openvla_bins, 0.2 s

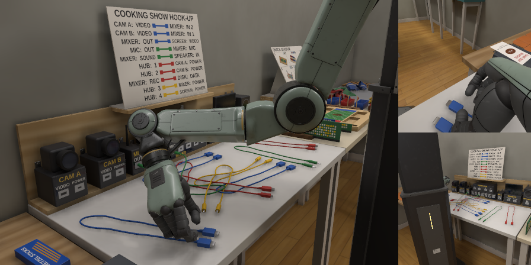R -6 211 700, 48 84 24, -9 32 -94, 17, tips 22 31 129, 23 82 130, 8 52 89, -13 48 80. Base. Camera 426, -1 -96 -27

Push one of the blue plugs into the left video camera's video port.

129 133 128 128 123 128 39 128 128 128 128 128 128 128 128 128 128 128 128 128 128 128
